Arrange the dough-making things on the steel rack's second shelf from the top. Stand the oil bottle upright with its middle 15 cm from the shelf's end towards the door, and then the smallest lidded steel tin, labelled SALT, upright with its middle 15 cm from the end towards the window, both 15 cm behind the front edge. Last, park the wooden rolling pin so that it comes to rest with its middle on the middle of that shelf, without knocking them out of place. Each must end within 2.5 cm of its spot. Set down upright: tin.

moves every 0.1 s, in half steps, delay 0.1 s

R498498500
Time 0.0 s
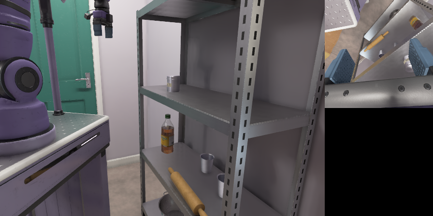C514 R425471513500600500523500597094e397399416

R509504503502504500500
R523512505506508497500
R542524512514516496500
R559536517519524495500
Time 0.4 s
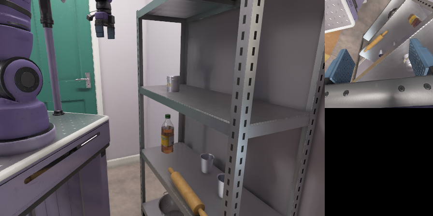C514 R429473514501600503527496596094e398400416

R566546520521528495500
R560552521521528495500
R554558520523528494500
R547566519524530496500
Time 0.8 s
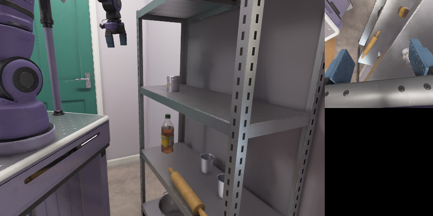C514 R443484519506598518546481587094e401400419

R539568518524528498500
R535572519524528498500
R529576520524528498500
R523580519524528500500
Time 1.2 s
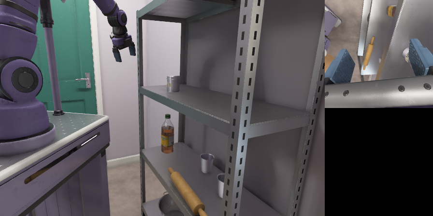C514 R452500523513593534563466570094e404402425

R519582517526528500500
R517586518526528500500
R513590516525528502500
R509592517525528502500
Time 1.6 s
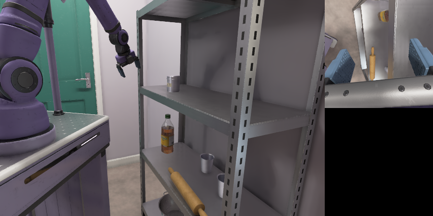C514 R457519528521586547576456547094e409406434

R506592515526526500500
R504596516526526500500
R502598516526528500500
R500598516524526500500
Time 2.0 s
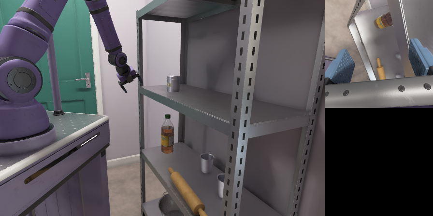C514 R459540532531576557584450521094e421415447

R500598516524526500500
R502600516526526500500e557586578
R503600518528526500500e553596581
R505598519528524500500e550604575
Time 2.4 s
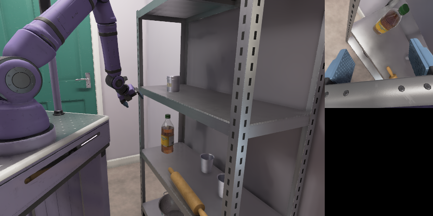C514 R460562535542565563586449494094e434431463

R509598519529524502500e550612571
R511594521529524502500
R516594522529524502500
R520592523529522502500e538624547
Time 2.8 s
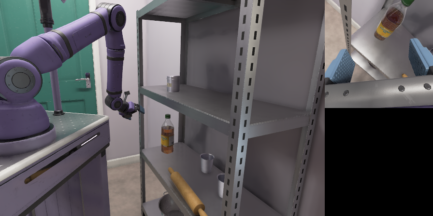C514 R462584540554551567583455467094e444455479

R526586524531520501500e532620538
R530584526531518503500e533620527
R537580527531518503500e533618517
R543574530533516503500e530614510
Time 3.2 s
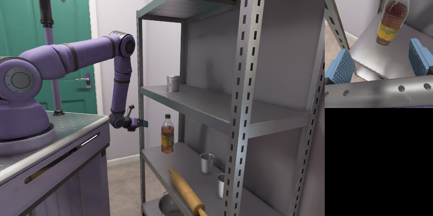C514 R469604546563538568578467446094e452483487

R552570532533516503500e527614504
R556564534533514505500e524610496
R560558533533512505500e528608486
R562552533533510503500e542608469
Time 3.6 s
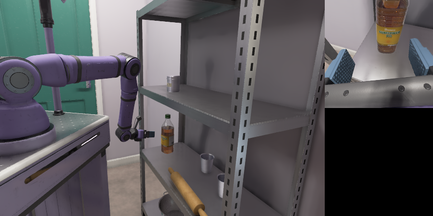C514 R480620554570523568571486431094e458507488

R551536527527508502500e532586471
R537520518516506501500e523558476
R518506511508502501500e516530483
R507500503
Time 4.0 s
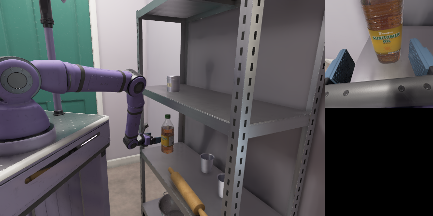C514 R490627559574513566567499426094e464526483

hold
hold
hold
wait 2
R496494501
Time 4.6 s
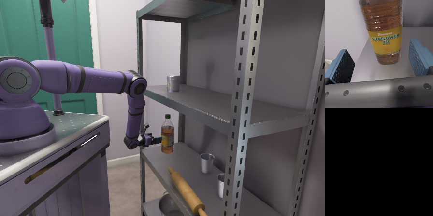C514 R491627559574513566567499426094e465528482

hold
hold
hold
R498500498502504500500
R496506499504508497500
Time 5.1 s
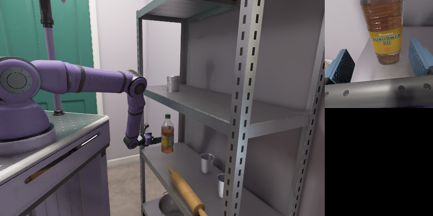C514 R490627560574513566567500426094e465527482

R499512494503510495500
R502514488501510496500
R503508491502506498500
hold
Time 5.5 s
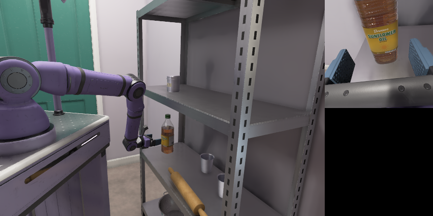C514 R491630558578510561562500421094e464532482

hold
R498498498
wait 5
R516498510
R536500525
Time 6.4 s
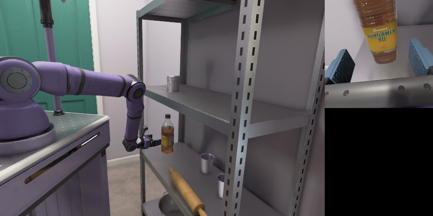C514 R491630558579510561561500421094e464533482

R561500543
R575498555
R571496554
R557496544e484530504
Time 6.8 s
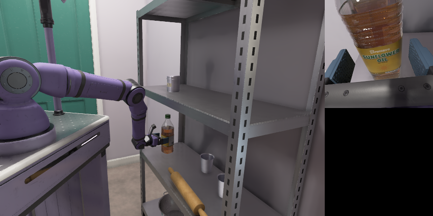C514 R505631569579509561561500421094e463538481

R539496530
R521496519
R509496509
hold
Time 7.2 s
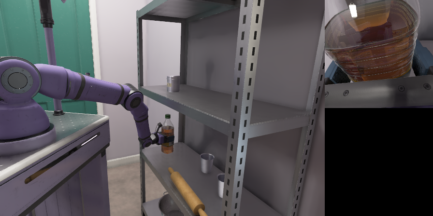C514 R513630575579509561561500421094e461544482

hold
R500496498500500500473
hold
R498498498
hold
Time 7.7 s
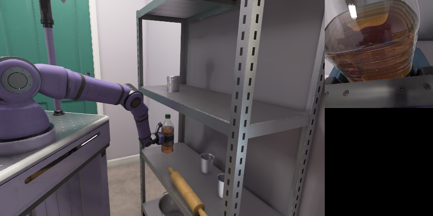C514 R513630575579510561561500421076e461544482

R496498499
R496492501
R498484500
R498474500500500500490
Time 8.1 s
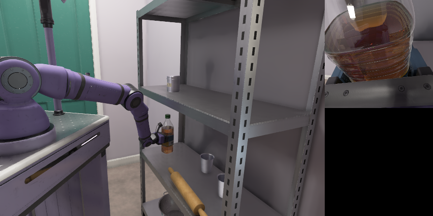C514 R513630575579510561561500421073e461543482

R500468500
R500474500
R500484500
hold
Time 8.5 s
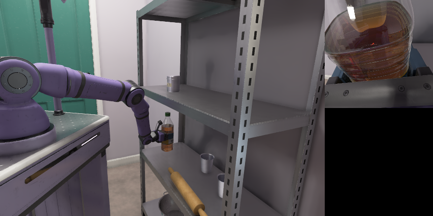C514 R513626575578510561561500421072e462539482

hold
hold
hold
hold
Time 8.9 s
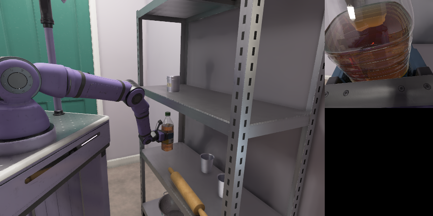C514 R513626575579510561561500421072e462539482

R485490492502498498508
R467484485
R447478474500494500500
R430470466500492500506
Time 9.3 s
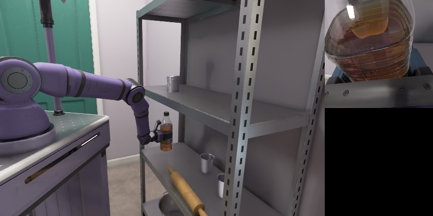C514 R510625573578509562562500422073e463536482

R417464460500492500500e507438505
R411460461500492500500e501438508
R409454460500490498500e499438506
R410450457502490498500e499440504
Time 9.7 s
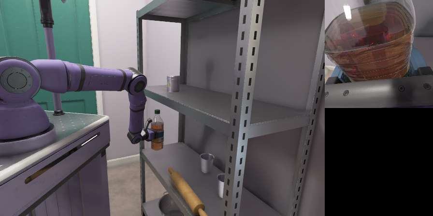C514 R493619565574510567567500426074e465523482

R410440457502492500500e497436505
R415434461500492500500e494434503
R422424466e492430501
R428414467502496500500e492426499
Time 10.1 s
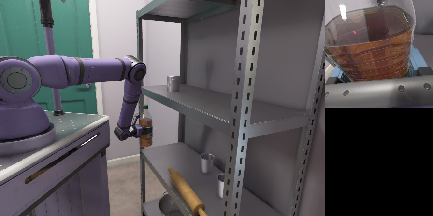C514 R474608556569510571572500430074e465509483

R441404471502496500500e491418495
R454400477e492414489
R467392483500502498500e491410483
R478386487502504498500e490406477
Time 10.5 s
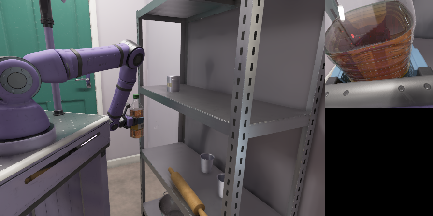C514 R461589549568510573573500432074e463491482

R487384492502506500500e487404472
R491386493500508500500e485406468
R493384495500510498500e483408466
R495384495502510498500e480410463
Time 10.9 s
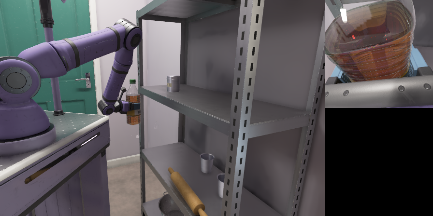C514 R458565547571510570570500429074e461470476

R495382493502512500500e475410459
R495382491502514500500e471412456
R495384491500514500500e467416457
R499384492500514498500e464420453
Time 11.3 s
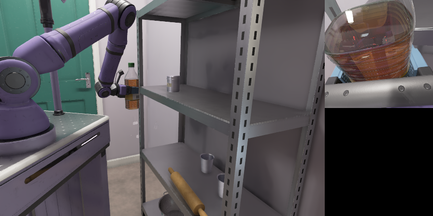C514 R458541545577510563563500423074e456451467

R509386495502516498500e466428453
R522388497502518500500e468434452
R545398503502522500500e477450457
R566418510500522498500e491470469
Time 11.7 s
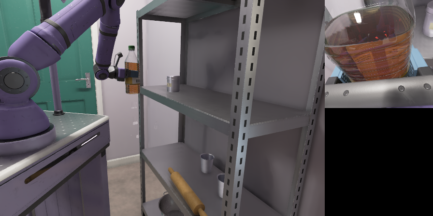C514 R460517544584510553553500415074e449434456

R586442517500520498500e505492483
R594466520502518500500
R601486523502516500500
R603500524500512498500
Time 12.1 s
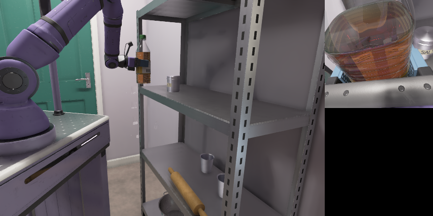C514 R478504548592510539539500408074e450432452

R603512526500510498500
R601518527500510500500
R593522526500508500500
R587522523500508498500
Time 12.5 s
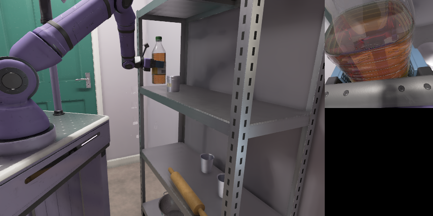C514 R501507554595510531531500405074e458441455

R562518519
R536510513502502500500
R513502504
hold
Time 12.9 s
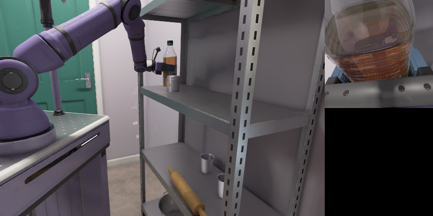C514 R516511559596510527527500404074e463450459

R496496499
hold
hold
hold
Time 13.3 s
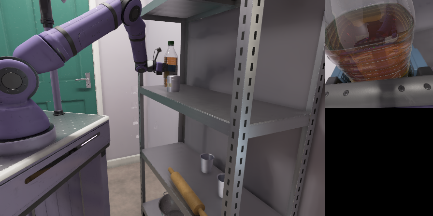C514 R517512559596510527527500404074e463450459

hold
R496494499
hold
hold
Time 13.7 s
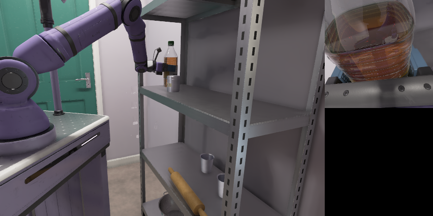C514 R517512559596510527527500404074e463450459

R493498497
R493502495
R495504495
R495502497
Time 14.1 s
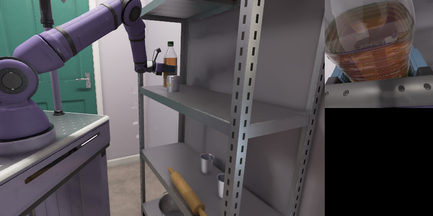C514 R516513559596510527527500404074e463450459

R496500499
hold
hold
R498498498500500500520
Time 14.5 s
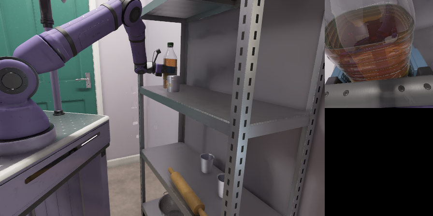C514 R516514559596510527527500404074e463451459

hold
hold
hold
hold
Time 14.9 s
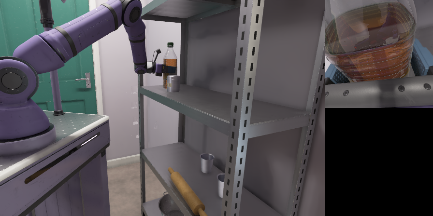C514 R516514559596510527527500404094e463451459

hold
R477496493
R453494487
R424492479
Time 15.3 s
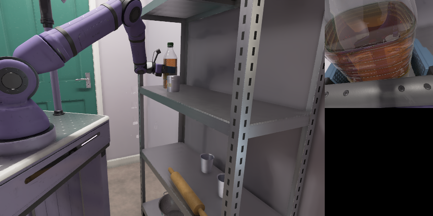C514 R515514558596510527527500404094e463450459

R411494473
R424500467498504502500
R451510457499508508500
R472526438499512516500
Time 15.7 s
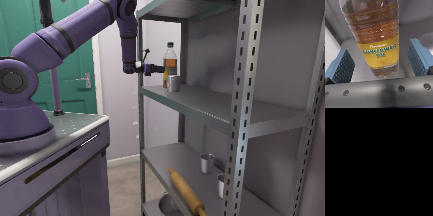C514 R498514553596511526526500403094e458444458

R483540418495518523500
R490546410496520525500
R493548414496520525500
R494538434497514519500
